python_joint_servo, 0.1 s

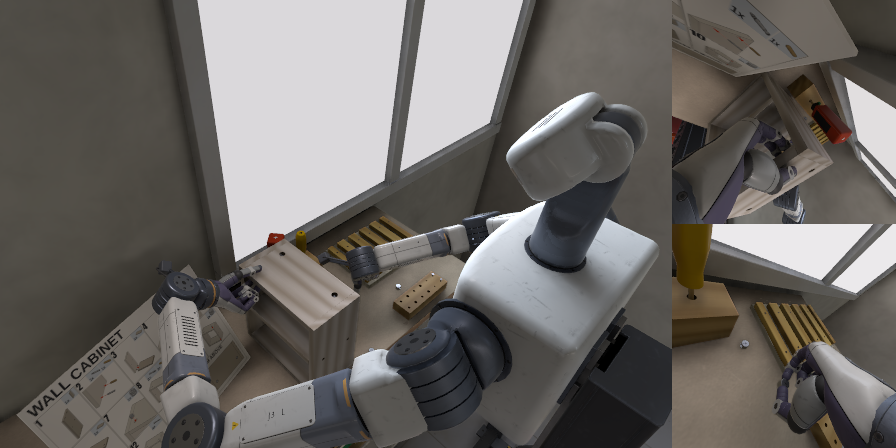R joints 43 24 -75 91 15 -103 118, 516 -147 55, 0 0 -100, 56 -83 0, 3, tips 18 34 106, 19 59 108, 6 45 62, -10 43 56, -22 42 51. L joints 48 45 -52 77 116 -69 102, 580 142 249, 1 -100 6, -1 6 100, 10, tips 17 -33 124, 25 -58 124, 5 -58 125, -10 -43 56, -22 -42 51. Torso joints 920. Base. Camera -71 545 1031, 54 -55 -64, -69 -73 4
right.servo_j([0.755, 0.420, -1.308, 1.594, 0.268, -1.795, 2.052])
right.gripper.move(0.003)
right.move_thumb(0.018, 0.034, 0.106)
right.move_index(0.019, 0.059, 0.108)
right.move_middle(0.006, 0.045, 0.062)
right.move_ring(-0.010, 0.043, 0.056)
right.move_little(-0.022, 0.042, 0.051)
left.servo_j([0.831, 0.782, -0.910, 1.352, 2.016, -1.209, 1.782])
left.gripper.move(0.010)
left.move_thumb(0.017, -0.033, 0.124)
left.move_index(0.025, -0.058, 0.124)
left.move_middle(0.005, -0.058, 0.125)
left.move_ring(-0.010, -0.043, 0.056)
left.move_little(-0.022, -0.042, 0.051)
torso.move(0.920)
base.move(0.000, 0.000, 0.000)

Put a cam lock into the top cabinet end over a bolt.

right.servo_j([0.863, 0.436, -1.318, 1.697, 0.336, -1.823, 1.918])
right.gripper.move(0.000)
right.move_thumb(0.018, 0.038, 0.104)
right.move_index(0.019, 0.054, 0.106)
right.move_middle(0.006, 0.044, 0.063)
right.move_little(-0.021, 0.041, 0.052)
left.servo_j([0.830, 0.775, -0.918, 1.334, 2.011, -1.216, 1.779])
left.gripper.move(0.000)
left.move_thumb(0.021, -0.069, 0.105)
left.move_index(0.023, -0.049, 0.121)
left.move_middle(0.005, -0.047, 0.119)
left.move_ring(-0.011, -0.042, 0.056)
